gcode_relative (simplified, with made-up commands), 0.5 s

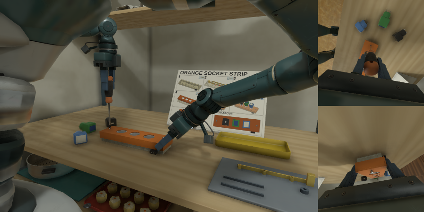R 460 -111 32, 14 66 -73, -98 21 1, 78. L 510 121 206, 0 3 -100, 100 -6 -1, 33. Base. Camera -140 -244 281, 95 25 -20, 25 -97 1

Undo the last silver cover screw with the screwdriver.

T1 G91 G1 X0.0 Y0.0 Z0.0 A0.0 B0.0 C0.0 S67.7
T2 G91 G1 X0.5 Y1.5 Z0.2 A-0.1 B-0.4 C62.8 S0.0
